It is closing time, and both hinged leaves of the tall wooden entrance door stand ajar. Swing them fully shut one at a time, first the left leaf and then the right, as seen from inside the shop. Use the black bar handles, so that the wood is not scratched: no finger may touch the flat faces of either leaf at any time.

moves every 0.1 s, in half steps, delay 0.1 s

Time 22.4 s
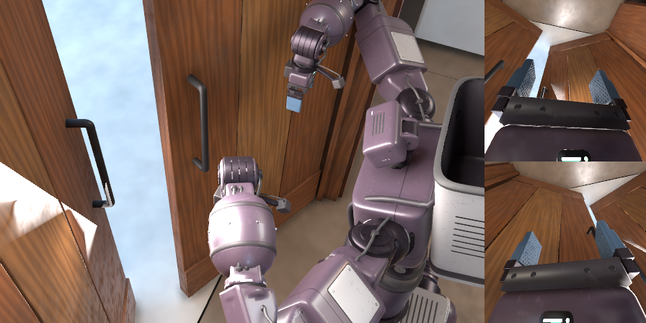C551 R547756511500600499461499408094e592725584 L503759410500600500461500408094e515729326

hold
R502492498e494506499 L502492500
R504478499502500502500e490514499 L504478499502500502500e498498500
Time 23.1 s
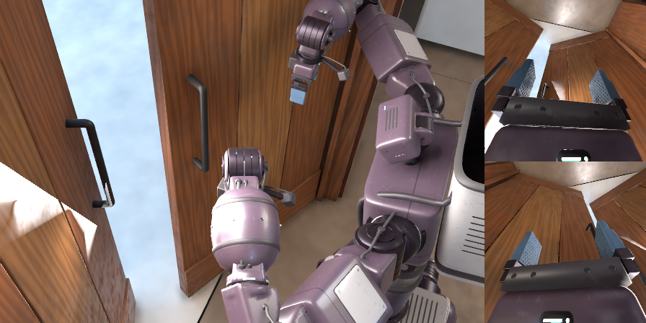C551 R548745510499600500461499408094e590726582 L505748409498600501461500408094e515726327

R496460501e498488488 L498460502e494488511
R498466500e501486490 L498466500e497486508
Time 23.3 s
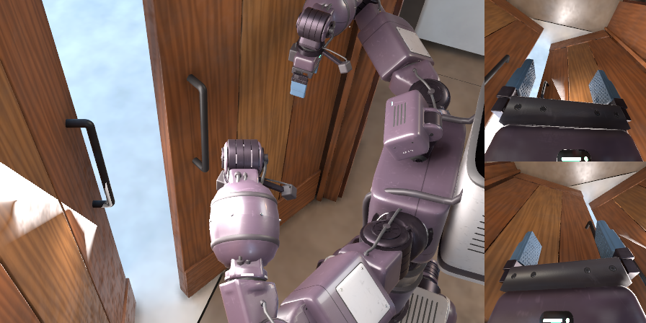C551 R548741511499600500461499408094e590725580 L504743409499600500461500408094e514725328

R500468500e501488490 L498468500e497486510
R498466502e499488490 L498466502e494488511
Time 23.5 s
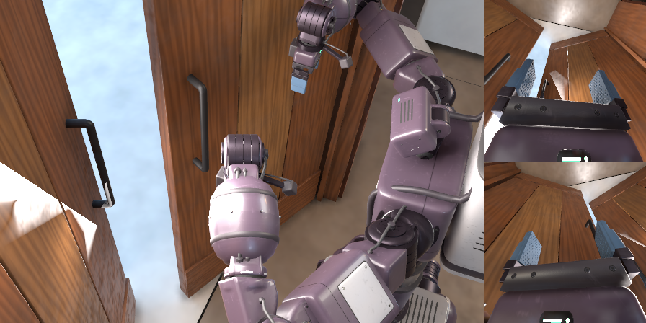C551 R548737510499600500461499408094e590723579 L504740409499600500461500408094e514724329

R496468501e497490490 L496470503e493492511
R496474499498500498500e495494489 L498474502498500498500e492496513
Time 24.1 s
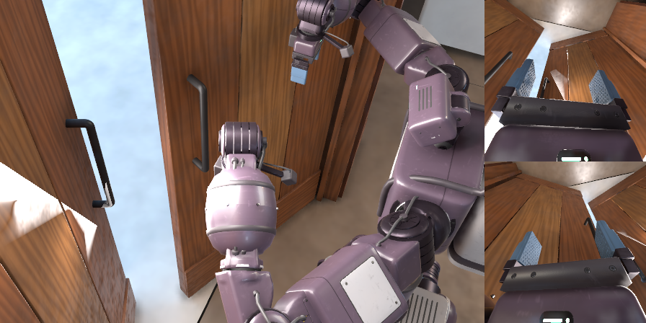C551 R547732511500600499461499408094e588724577 L503735410500600499461499408094e512724332

L500496500500500500500
hold
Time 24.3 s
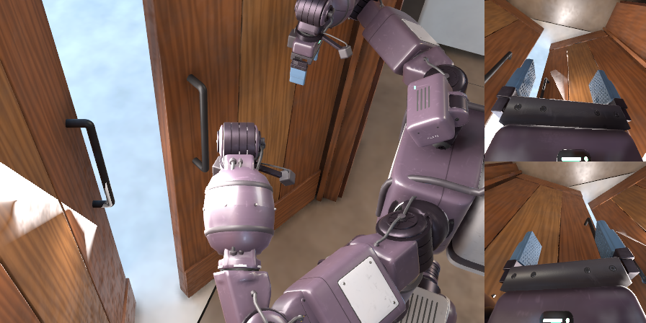C551 R547732511500600499461499408094e589723577 L503734410500600499461499408094e511724332

hold
Re508482501 L498500500
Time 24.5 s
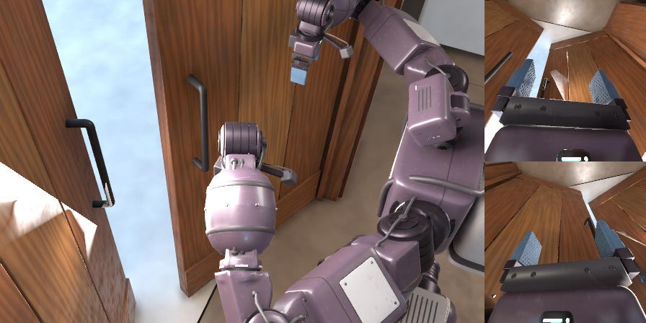C551 R547732511500600499461499408094e589723577 L503734410500600499461499408094e512724332

Re516470504
R500498500500500500470e520464505 L500498500500500500470
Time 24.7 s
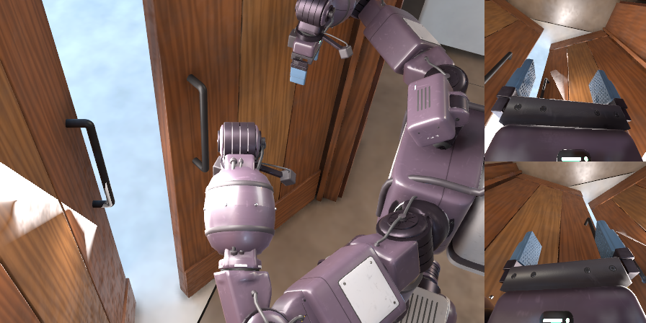C551 R547732511500600499461499408094e590720578 L503734410500600499461499408094e511724332

R499510496494500499500e518472502 L497506508504498497500
R493528489486502498500e521486509 L487518521511494491500e505498495
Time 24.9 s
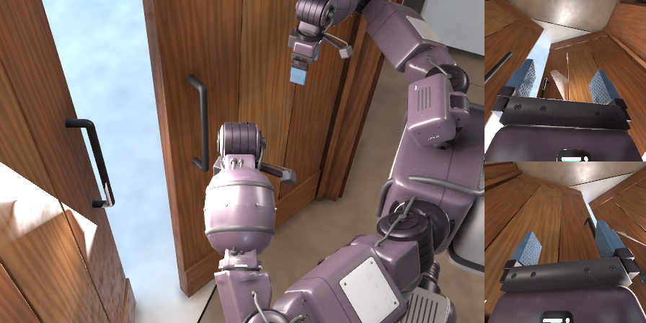C551 R547732510500600498461498408089e592717578 L503734410501600501461501408094e511724332

R487558478472506498500e524512515 L475538539524488483500e509496491
R482584467458510499500e524548519 L460552557536480474500e503510494
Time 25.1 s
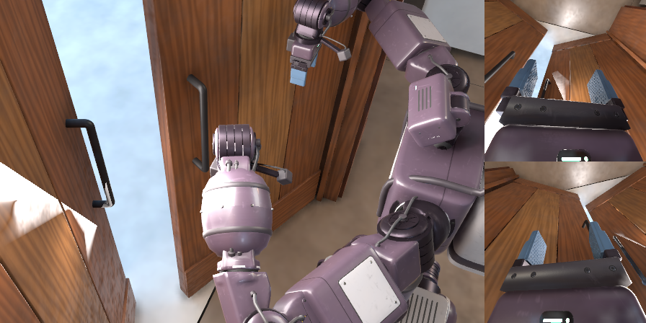C551 R545738508501599489459490409064e595718579 L500738414506599508465510407073e512724331

R477604461446514497500e523588523 L450564572546472470500e494544501
R471612456438520498500e528610520 L441570581551468468500e487568508
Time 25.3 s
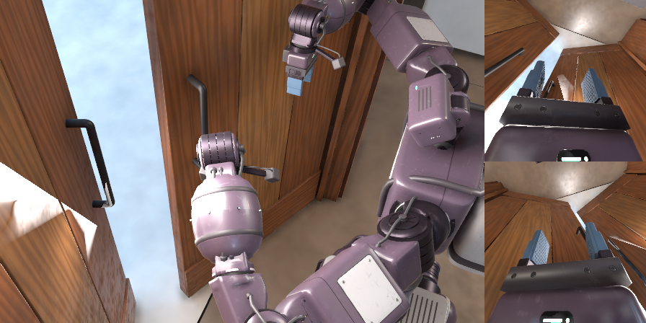C551 R543748504501596471454474415064e597726582 L496745421516596524476528407064e511728331

R467610455434526499500e536618517 L437570581552464470500
R469604458434530499500 L439566579554462473500
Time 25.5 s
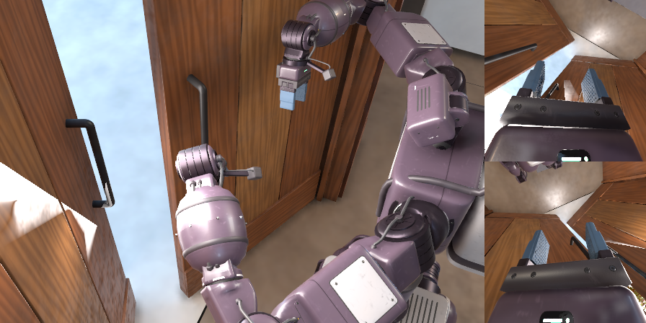C551 R539760500498586449447456428064e600738583 L489752430522587543492546412064e510736333

R468596464437534500500 L440562577554460475500
R466590467439538502500 L436560574554458475500
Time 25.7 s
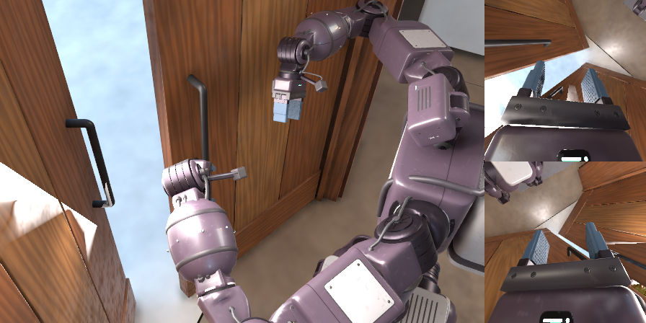C551 R536770496491573432439442446064e604751584 L483758438522575562509562422064e510745334

R465582471441542504500 L434556570551458476500
R465574475443544505500 L437550564551456476500
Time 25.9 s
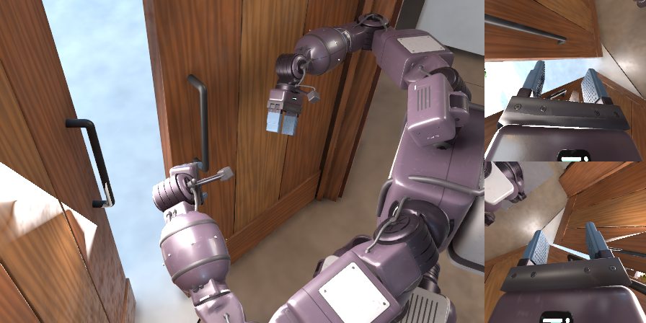C551 R532779493479557420434432469064e609763583 L476764446518561578525573437064e510754336

R464564481445546505500 L438544560551454478500
R464560483445548507500 L436542554551454478500
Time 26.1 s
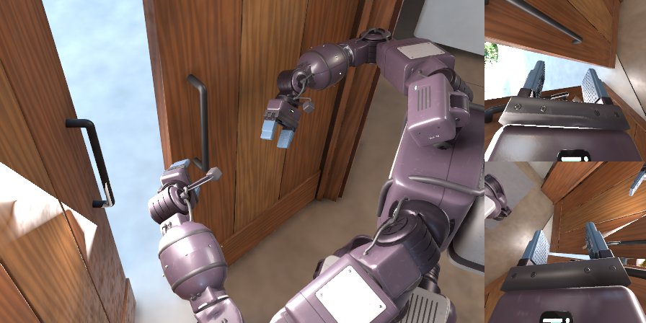C551 R527787491461536415432427500064e615774580 L468770454506540591544581461064e511764339

R463554487447550507500e552606454 L437538550551454478500
R463550493449550507500e549602446 L440534545551452478500
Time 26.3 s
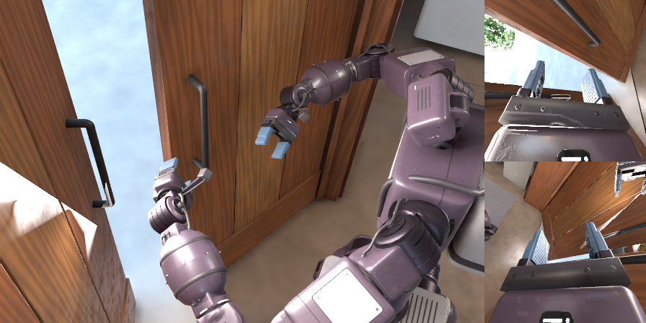C551 R524791490450523417435427520064e620785575 L463773458497527596552582478064e513774343

R464542497451552508500e546598437 L440530541549452478500
R466538500453554508500e544598429 L441528537547452478500
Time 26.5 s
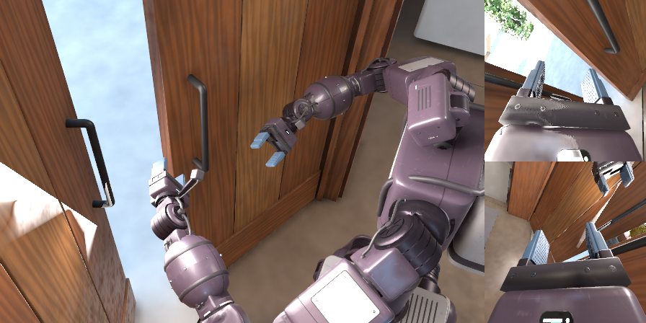C551 R520796489435507425442431543064e625796569 L457776462482511598561580502064e516783348

R465534504455556506500e534588424 L443524533547450478500
R465530508455556506500e526580421 L444522527547450478500
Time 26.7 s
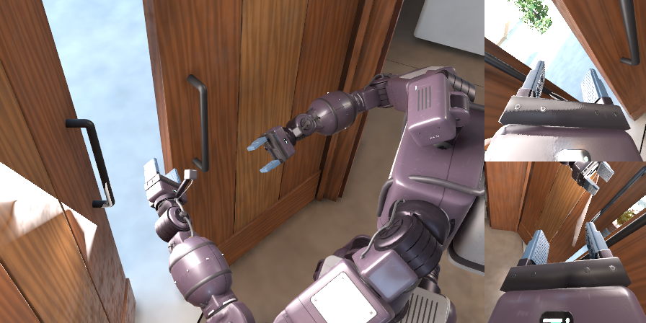C551 R517800490421495439454438564064e628805561 L451778466466497594564572526064e518790353

R466524512457558506500e517574414 L447518521545450478500
R468522514457560506500e513574403 L449516520545448478500
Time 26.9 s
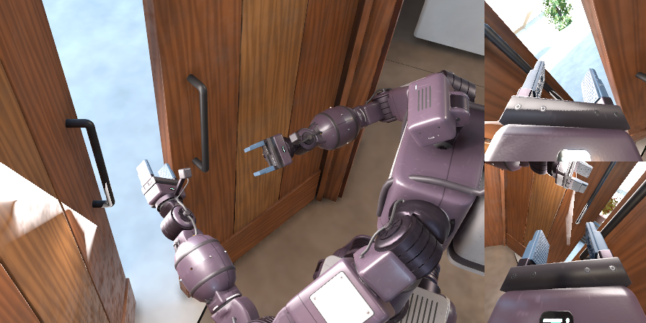C551 R513802491411484457470449581064e630813552 L446780468450486585564561548064e520796359

R467518518459560505500e508572390 L450512514545448478500e509536570
R471514518459560505500e502566377 L452514512544448475500e517544585
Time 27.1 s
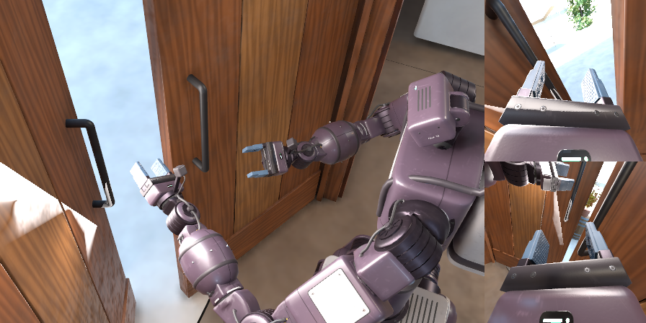C551 R510805493405478480489461592064e631820542 L440782470434478571557546568064e520799366

R473510521459560503500 L453508506542448475500e520538593
R475508523459560503500 L457506504542448475500
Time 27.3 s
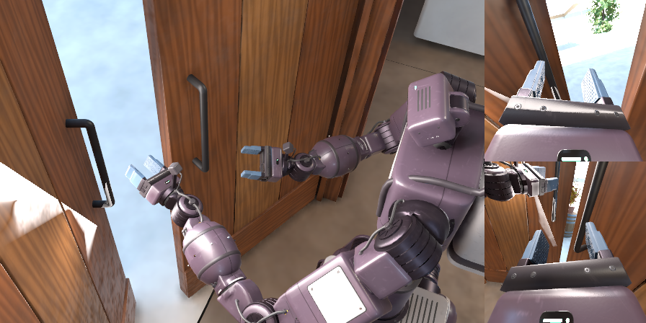C551 R507806495403476504510475596064e630826529 L435782471420475555547530583064e522803376

R477504523464556501500 L464506501538450475500
R479504521468552500500 L468504500531454476500
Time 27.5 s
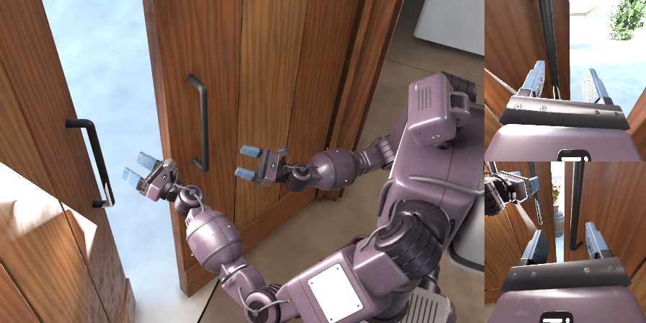C551 R505807497406477526529488595064e628829516 L431783471410476536533514593064e525806386

R484500518476542499500 L474500499523464481500
R488500513484530500500 L484502498516474488500
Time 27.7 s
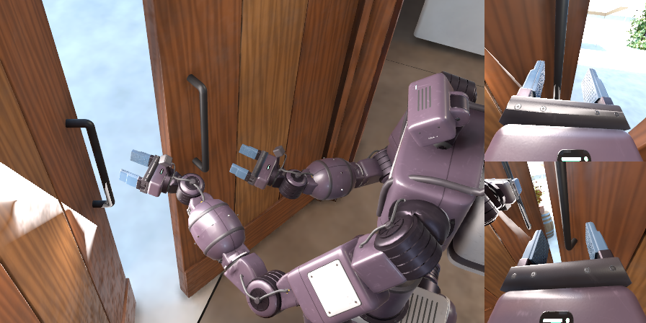C551 R503807499412481542544496590064e625830507 L428783471404481522521504598064e525806394

R493500507492518499500 L492500499509484493500
R498498504 L496500499
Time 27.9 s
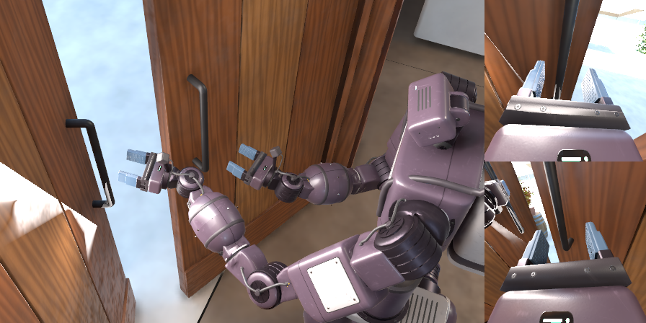C551 R502807500415482549550499586064e623831503 L427783471403482515515500599064e526806397

hold
hold
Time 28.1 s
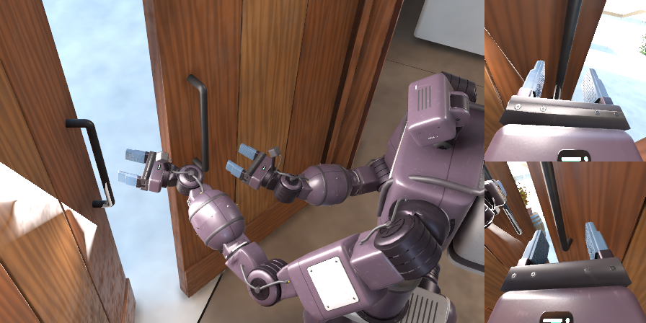C551 R502807500415483550551499586064e623831502 L427783470402483514514500599064e526805398

L498500502
L486498502
L469494504
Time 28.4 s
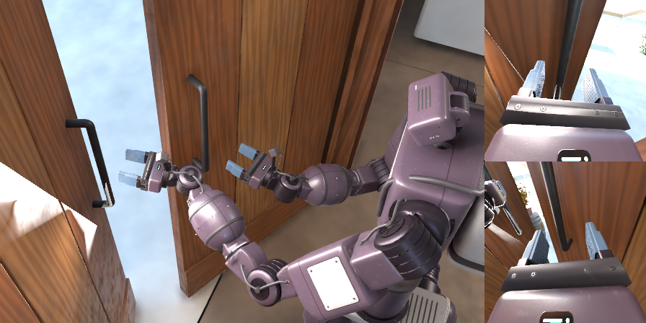C551 R502807500415483550551499586064e623831502 L427783471402483514514500599064e525805398

L447490507
L430488509498500500500
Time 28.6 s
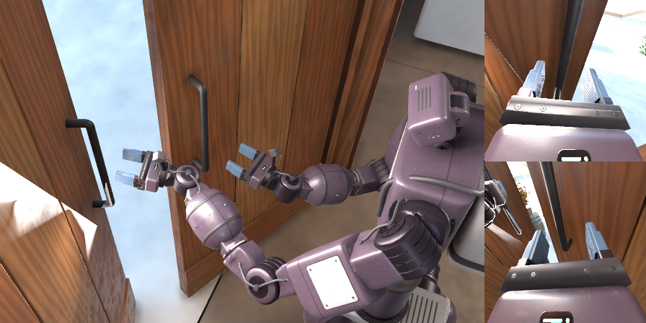C551 R502807500415483550551499586064e623831502 L423783471403483514514499599064e522801400

L428486509
L438490508
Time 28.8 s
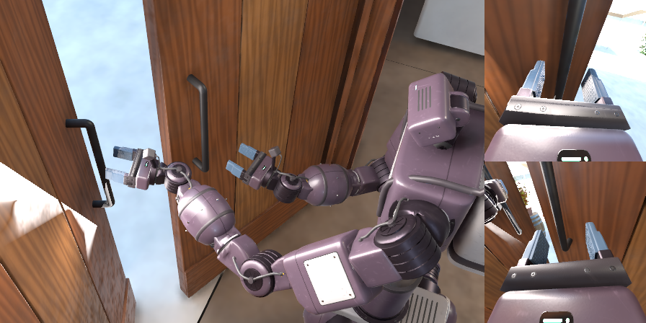C551 R502807500415483550551499586064e623831502 L415781472403483514514500599064e518796404

L459492507
L475496505
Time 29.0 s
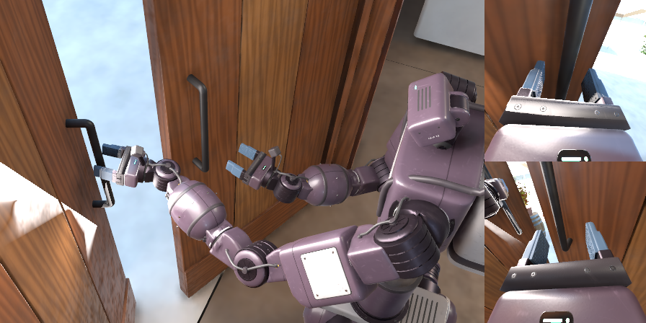C551 R502807500415483550551499586064e623831502 L409780473403483514514500599064e515791407

L488498500
hold
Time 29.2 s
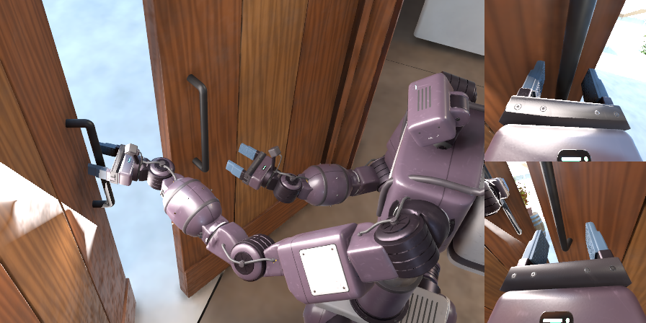C551 R502807500415483550551499586064e623831502 L407780473403483514514500599064e515790407

hold
hold
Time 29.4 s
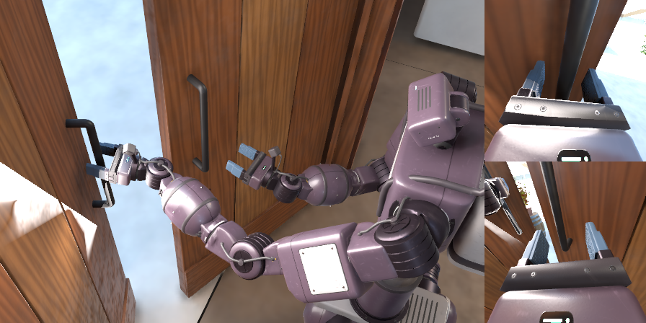C551 R502807500415483550551499586064e623831502 L406780473402483514514500599064e515790407

L500500500500500500460
L500500500500500500460
L500500500500500500460
hold
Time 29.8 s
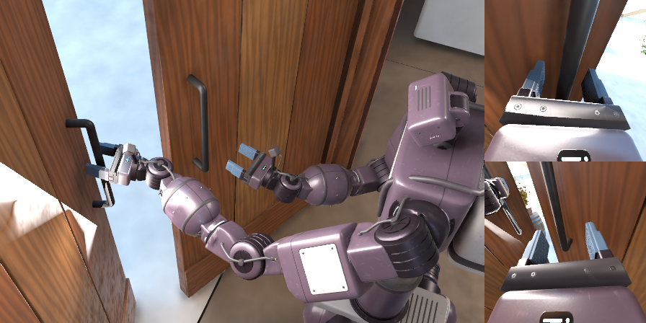C551 R502807500415483550551499586064e623831502 L406780473402483514514500599063e515790407

L500500500500500500460
L500500500500500500460
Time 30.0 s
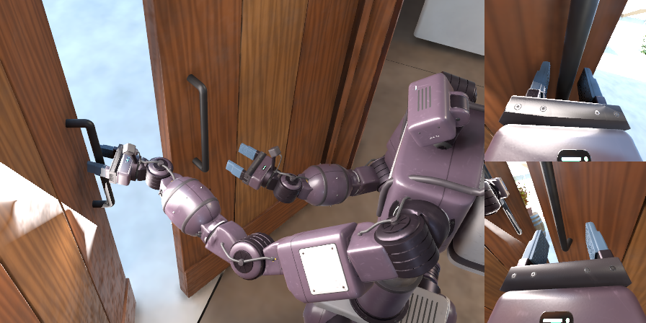C551 R502807500415483550551499586064e623831502 L406780473402483514514500599034e515790407

L500500500500500500473
hold
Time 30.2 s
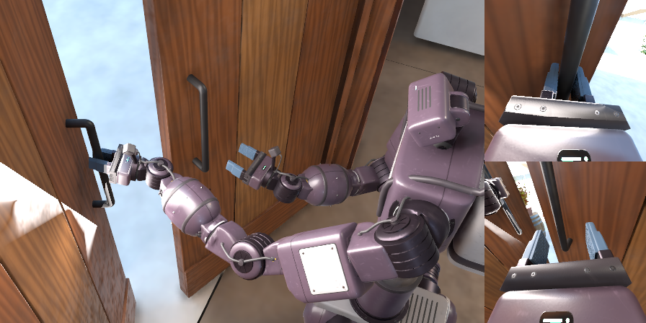C551 R502807500415483550551499586064e623831502 L406780473402483514514500599024e515790407

hold
hold
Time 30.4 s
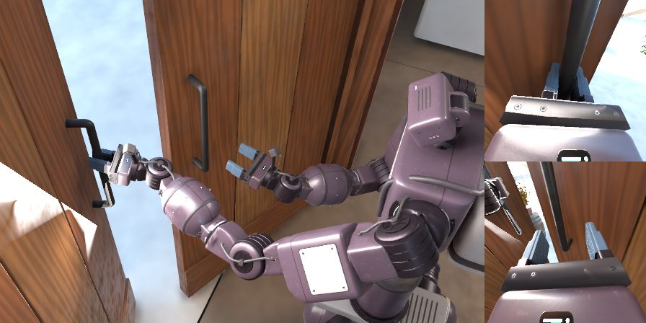C551 R502807500415483550551499586064e623831502 L406780473402483514514500599022e515790407

L506500501500502502500
L514500500
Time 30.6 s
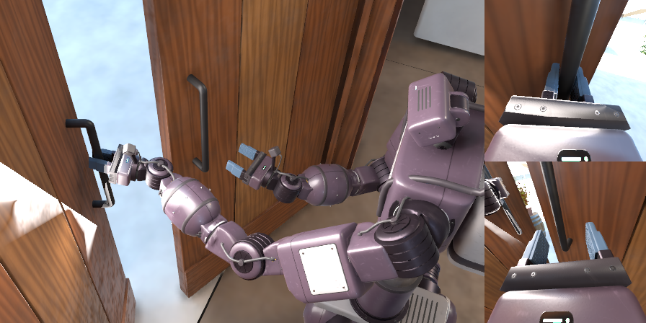C551 R502807500415483550551499586064e623831502 L407780473403483514515500599022e515790407

L533500498500506500500
L551500497500508500500
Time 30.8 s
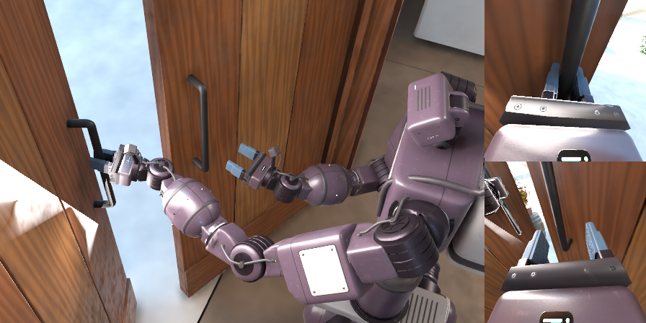C551 R502807500415483550551499586064e623831502 L409780473403483516516500599022e516793405

L571500493500512500500
L586500489500514502500
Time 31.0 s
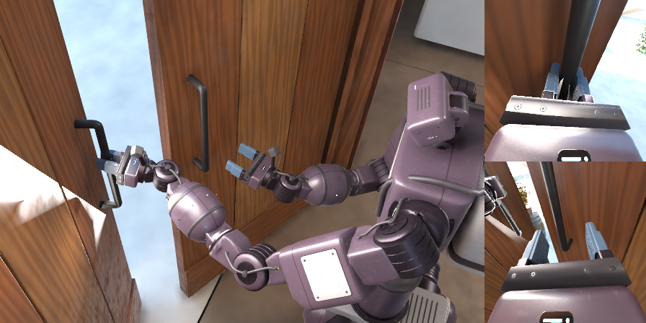C551 R502807500415483550551499586064e623831502 L416780472403484520520500598022e519798400

L597500484500514502500
L602500479500514502500
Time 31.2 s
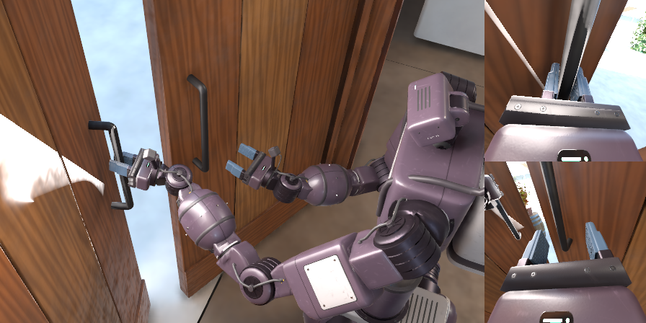C551 R502807500415483550551499586064e623831502 L426780471405484525525500597022e523804393

L602500477500516502500
L598500472502516502500
